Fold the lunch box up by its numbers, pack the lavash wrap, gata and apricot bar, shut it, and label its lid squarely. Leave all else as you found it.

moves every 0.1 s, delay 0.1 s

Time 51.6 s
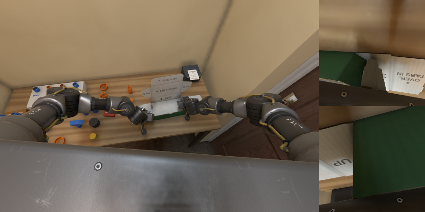C562 R538703369487579560402500478002e593606306 L482703338518594530402515511000e412608314 E504562

L531500523493501499500
L535500512492501499500
L533500503493501499500
L529500495494501498500
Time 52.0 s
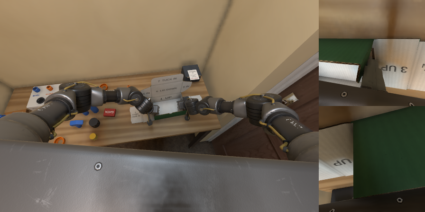C562 R538703369487579560402500478002e592606306 L493703347519596522402518510000e427607318 E504562

L523501490495501499500e521500502
L516501489496500499500
L510497492498500500500
L501480501499497501500
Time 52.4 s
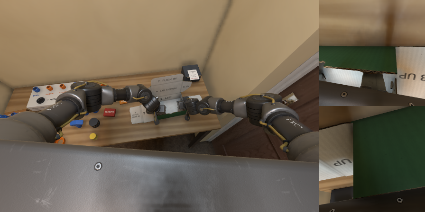C562 R538703369486579560403500477002e593606306 L501703344521596516402520510000e433607318 E504562

L495461508500495502500
L485451513500493503500
L477455512500493503500e482477515
L464472507500493503500e473482509
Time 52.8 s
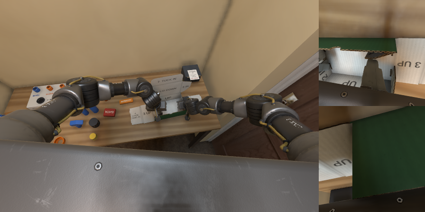C562 R538703369486579560403500477002e593606306 L498688346518597517402517503000e427600323 E504562

L452489502499493504500
L444501498499492504500
L443504497499493503500
L444507496500493503500
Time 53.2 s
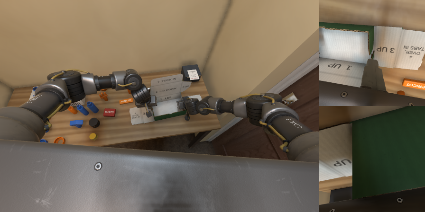C562 R538703369486579560403500477002e592606306 L482683347512598518401513494000e416598323 E504562

L445509496500493503500e459497486
L448516495499493503500e463499484
L452524494499493503500e469503482
L462533494499494502500e479509482
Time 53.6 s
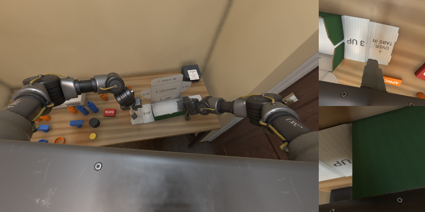C562 R538703369486579560403500477002e592606306 L458688344506598518402509484000e397598315 E504562

L472537495500495502500
L485538497
L493535499
L499522500
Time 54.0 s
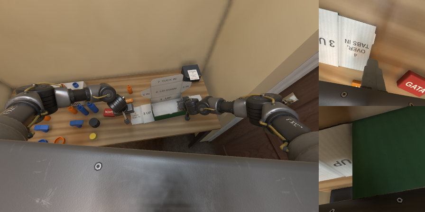C562 R538703369486579560403500477002e593606306 L449700342503598518403507478000e394602310 E504562

L500509501
hold
hold
hold
R501506500500500503500 L502501500500500499500
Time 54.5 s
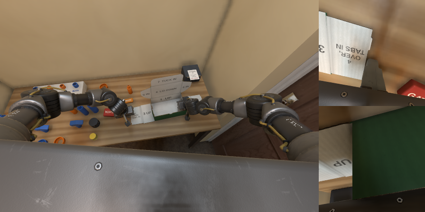C562 R538703369486579560403500477002e593606306 L448706342503598518403507478000e396604309 E504562

R502506500500500505500 L503501500500500498500
L506501500501500497500
L508499502501500496500
R501506500501500499500 L509494502502501493500
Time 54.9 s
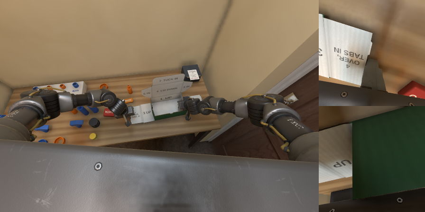C562 R538703369483579559403496477002e594606305 L450706342506598519403510478000e395605308 E504562

R501506500501500498500e495501501 L511487503502501491500
R500506500501500498500 L514481504502501489500
R500506500501500498500 L519479505502501488500e486491497
L521481506502501489500e491493500
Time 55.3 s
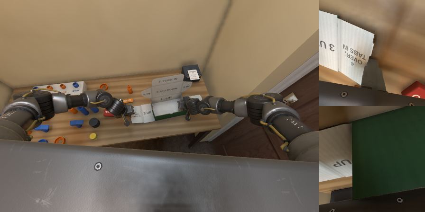C562 R539703369486579559403500477002e593606306 L453701342517596522405522479000e389602306 E504562

L524484507502501492500
L527489507
L528495507
L524506506499500501500
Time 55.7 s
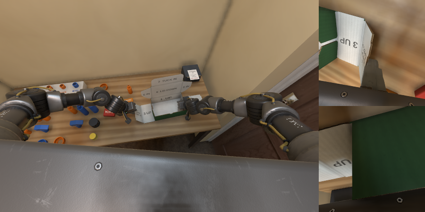C562 R539703369486579559403500477002e593606306 L461695344526594524407531481000e391602308 E504562

L517516505499500504500
L509524502497500510500
L501532499496499516500
L498534500495499518500
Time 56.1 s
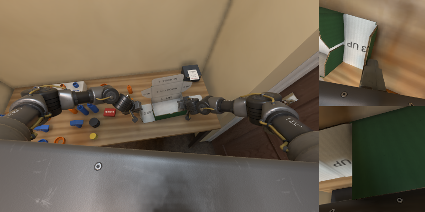C562 R539703370486579559403500477002e593606307 L466700346517596521405522480000e403606313 E504562

L497520501497499515500e538505510
L502509501
L506502502500500502500
L507498503501500494500
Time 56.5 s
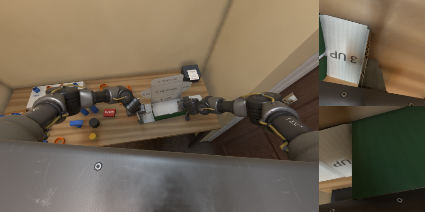C562 R538704369486579559403500477002e592606306 L465707345501598518403505478000e412608314 E504562

L508494503502501488500
L507488503504501484500
L509483503505502481500
L513482503505502479500
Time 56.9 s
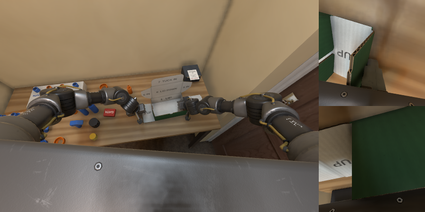C562 R539704369486579559403500477002e593606306 L468704346516596522404521479000e402607311 E504562

L516484504505502478520
L517491505505502478500e479503484
L515499504505502479540
L510503503504502481536
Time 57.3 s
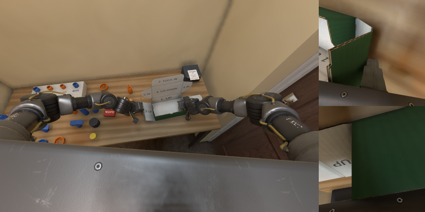C562 R539704369486579559403500477002e593606306 L473698347544586527414549484013e393608304 E504562

L506503502504502483540
R498505499 L506501502503501487500
L506500502502500492500
hold
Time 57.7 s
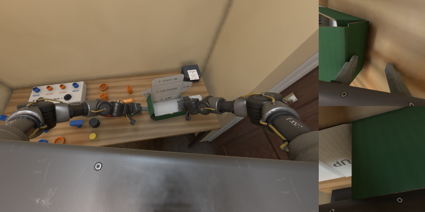C562 R539704369486579559403500477002e593606306 L476699348561573530426566489060e391611299 E504562

L502500502501500499500
hold
hold
hold
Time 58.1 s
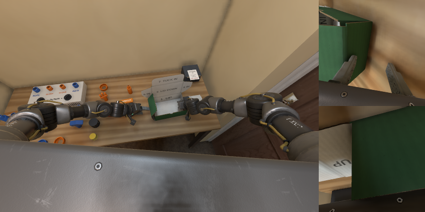C562 R539704369486579559403500477002e593606306 L477699348562572531427568490060e391611299 E504562

L502487501
L504475503500501500500
L508473505500501501500
L514482505500500502500e503491512
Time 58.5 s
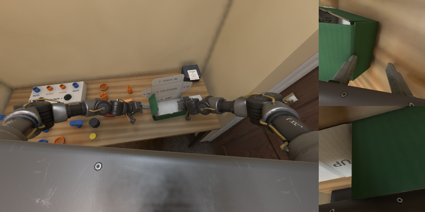C562 R539704369486579559403500477002e592606306 L478692349562572531427567490060e389608300 E504562

L520491507502498505500
L524496510504497510497
L523502510506495516500
L520504511506494521495
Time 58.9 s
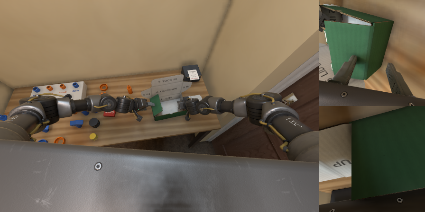C562 R539704369486580559403500477002e592606306 L486689351554576535421561490060e394608304 E504562

L516507510506493525500
L512509509506493527497
L507512508506492528500e555507513
L504514507506492527497e556508508
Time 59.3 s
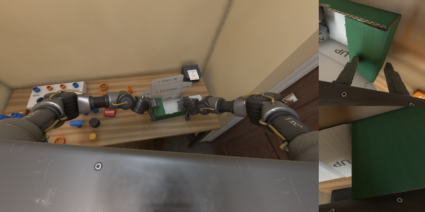C562 R538704369486580559403500477002e592606306 L491692355519586547405529486052e415611312 E504562

L500516507506493524500e552509502
L498519505506494521492e546509498
L495518504508496516500
L494516504509497510490
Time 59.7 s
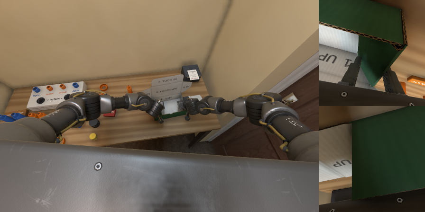C562 R539704369487580559403500478002e592606306 L491698357491583555402503479042e433614312 E504562

L492511503507499505490
L494508501503500501490
L494505500500500500490
L496503500499500500490
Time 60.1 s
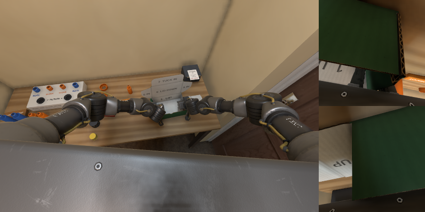C562 R539704369487580559403500478002e592606306 L489700358487578561402500478022e435614312 E504562

L496502500499500500478
L499502500500500500500
hold
hold
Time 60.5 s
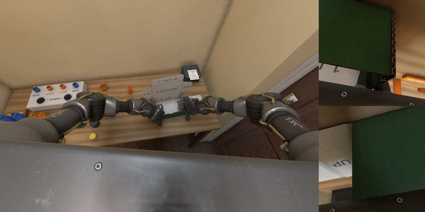C562 R539704369487580559403500478002e592606306 L487701358486579560402500478008e434614312 E504562

hold
hold
L502501501
hold
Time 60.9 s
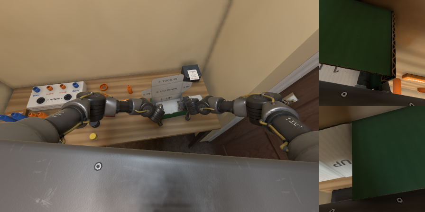C562 R539704369487580559403500478002e592606306 L487701358486579560402499478008e434614312 E504562

hold
L502508501500500499507
L501514500
L501519500
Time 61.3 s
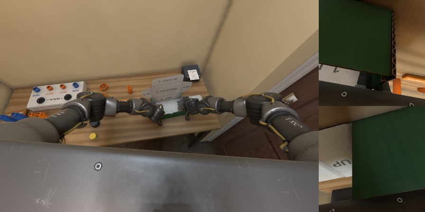C562 R539704370487580559403500478002e592606307 L488701358486578560403500478008e434614313 E504562

L501522500
L501519500500500499507
hold
hold
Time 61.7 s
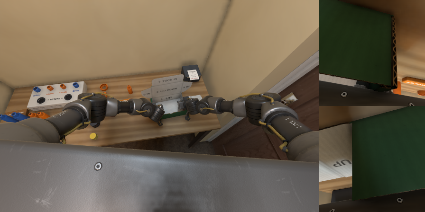C562 R539704370487580559402500478002e592606307 L488703358486580558403500478010e435615312 E504562

L500517502502500500509
L500518502
L500517502
hold
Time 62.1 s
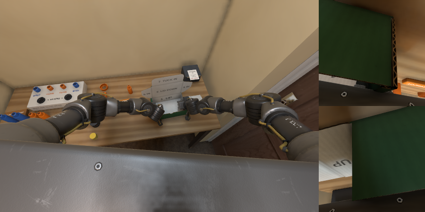C562 R539704370487579559402500478002e592606308 L488703358487581557403500478010e435615312 E504562

hold
hold
hold
hold
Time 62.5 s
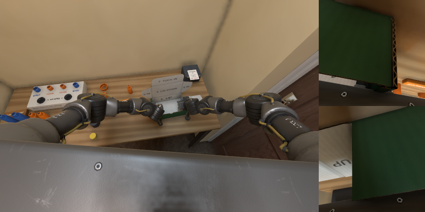C562 R539704370487579559402500478002e592606307 L488703358487581557403500478010e435615312 E504562

L500512502
L500508503
L500507503
L500507503505500501500
hold
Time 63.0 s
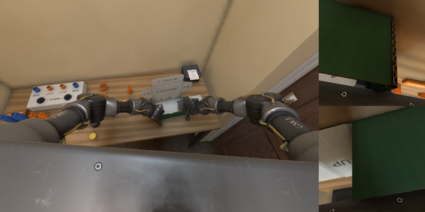C562 R539704369487579559402500478002e592606307 L488703358487581557403500478010e434615312 E504562

hold
R498505501501499501532 L500508502504500501490
hold
hold
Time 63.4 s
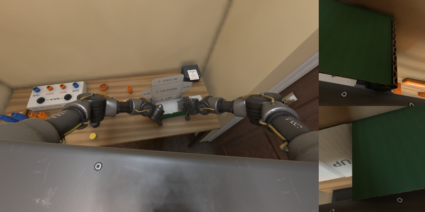C562 R539704369487579559402500478005e592606307 L488703358487581557403500478009e434615312 E504562

hold
R499505500501499500500
hold
R500501500500500500500
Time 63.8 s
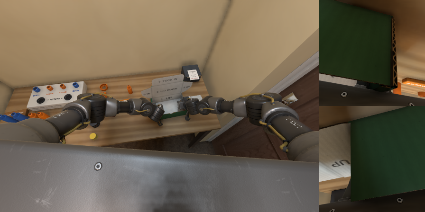C562 R538704369486579559403500477034e592606307 L488703358487581557402500478009e434615312 E504562

R502483495495501499500
R504461491490502498500e523473511 L500507502
R505443490485502497500e522462518 L500505502
R505444490482500496466e512462520 L498502501
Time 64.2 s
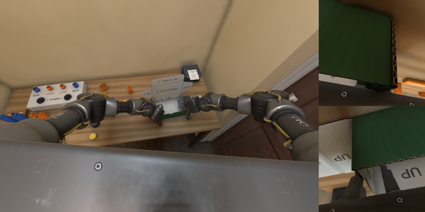C562 R539697367488583554402500478034e597601308 L488703357487581557402500479009e434615311 E504562

R512463493483500496500 L485502495
R521488494486500496500 L470502489503500500500e474495503
R526503494487501496500 L459503483e464493503
R525505494488500497500 L457503482e465491502
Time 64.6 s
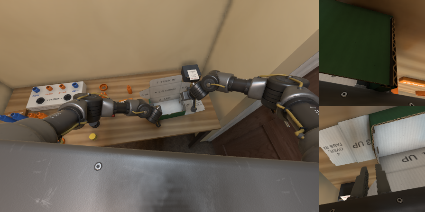C562 R545683362492594533402500478001e600590313 L481702354487580559402501478009e424613311 E504562

R524505495488500498500 L458503482e467492500
R524508496489500498500 L460503485e471490501
R519521498492500501500 L473503490e482493502
R513534500496499504500 L486504496e495497502
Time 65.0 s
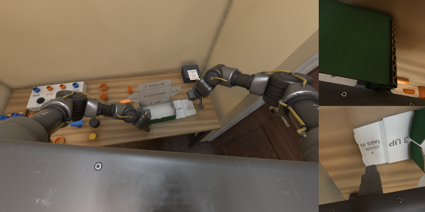C562 R554685361495598518402499478000e600589314 L466703347488580559402501478009e412611311 E504562

R508540500498499505500 L496506499e504500502
R505536502 L498509500e507501502
R502533501500500502500 Le508501503
R499529501
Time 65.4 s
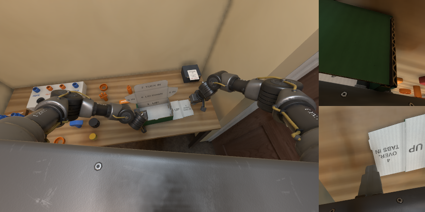C562 R557700361490598515403493478000e595597312 L464703347487581557402500478009e411611311 E504562

R499518501
R499508501
hold
hold
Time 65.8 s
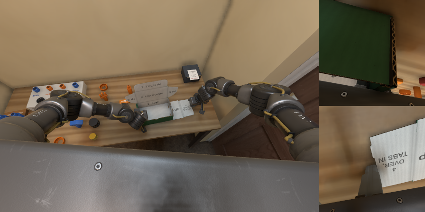C562 R557706361489598516403493478000e593599311 L465703347488581557402501478009e411611311 E504562

hold
hold
hold
R499500500
hold
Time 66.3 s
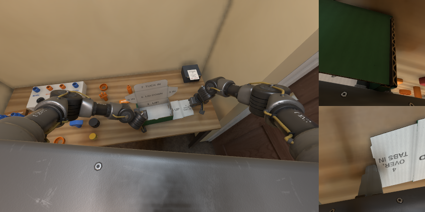C562 R557706361489598516403493478000e593599311 L465703347488581557402501478009e411611311 E504562

hold
hold
R499501502 L498508500504500499500
R499501504499499502500 L497508500505500497500
R495501503499499503500
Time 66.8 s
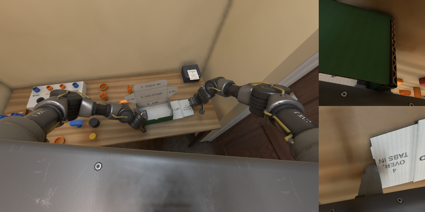C562 R557706361489598516403493478000e593599311 L464703347489581558402502478009e411610311 E504562

R493499501499499505500
R490494499498500507500 L498508500504500503500
R490487498498499509500 L499508500503500504500
R485482498498499511500 L499508500503500504500
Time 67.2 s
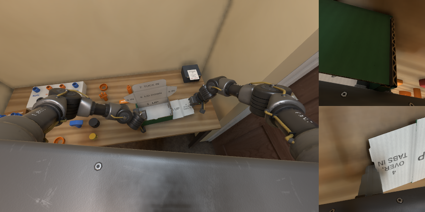C562 R555704362482597514404485477000e593599311 L464703347490581558403503478009e410609312 E504562

R482480497497498512500 L499508500503500503500
R478481496497499510500 L499508500504500502500
R476484495498499507500
R473490495499499504500
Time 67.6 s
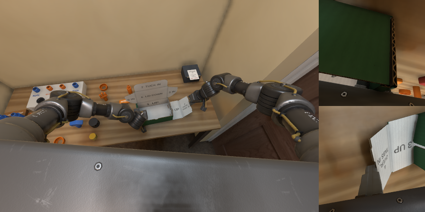C562 R548696360468594511407471477000e599597310 L464703347487581557402500478009e411611311 E504562

R473496495e492500503
R476506496500500499500e485503504
R482515497501500496500
R491525499502501490500
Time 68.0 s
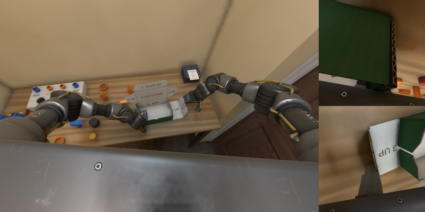C562 R540697358469594511407472477000e594598312 L464703347487581557402500478009e411611311 E504562

R500529501503501484500
R504526502503501483500
R503519501503501485500
R498511500502501491500
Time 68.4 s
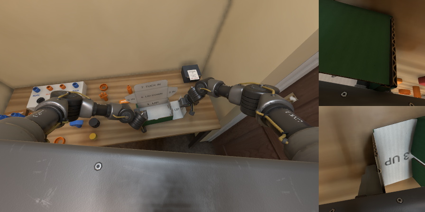C562 R540706358486598514403490477000e586601312 L464703347487581557402500478009e411611311 E504562

R493503499501501498500
R492498499499500506500
R492493499497499512500
R491488499496498516500
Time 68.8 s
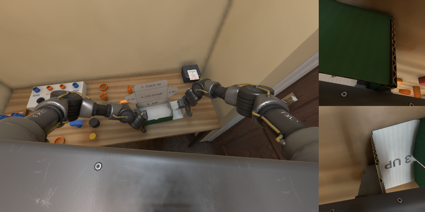C562 R539706358487598515403490478000e582602312 L464703347487581557402500478009e411611311 E504562

R488484499496498519500
R487483499496498521500
R484484498496498523520
R483492497496498522500
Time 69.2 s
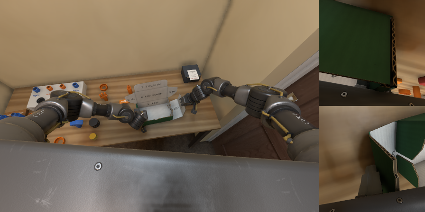C562 R535699357459591508411461477000e592601310 L464703347487581557403500478009e411611311 E504562

R484499497496498521540
R484505496496497520530
R485508496496497518533
R486509497498498512500
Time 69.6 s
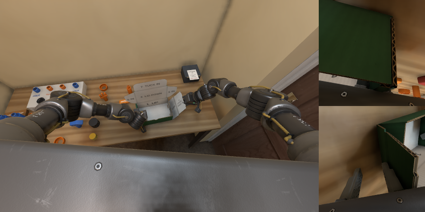C562 R531699356435576501426437478055e588604309 L464703347487581557402500478009e411611311 E504562

R491502501500500507500
R496500501501500503500
hold
R500501501500500500500
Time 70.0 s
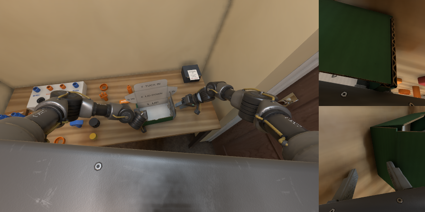C562 R529699356430572501430432477059e586606308 L464703347487581557402500478009e411611311 E504562

hold
hold
R498488500
R497476499e530490498
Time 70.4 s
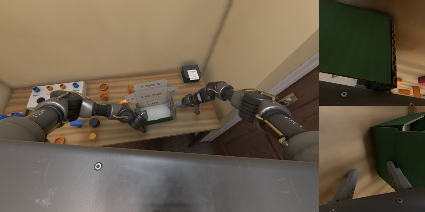C562 R529698355430572501430432477059e588605308 L464703347487581557402500478009e411611311 E504562

R493473498500501499500e530489498
R487481497501501498500
R479491498504502496500
R475497500508503493500
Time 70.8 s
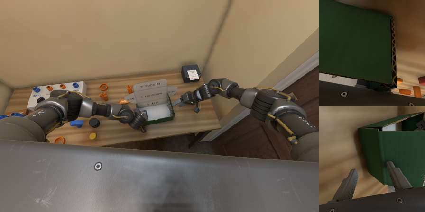C562 R525690354432573502428434477059e596603307 L464703347488581557402500479009e411611311 E504562

R475502501512505489500
R477503502515506484496
R480507502516507481500
R484509504516507479493
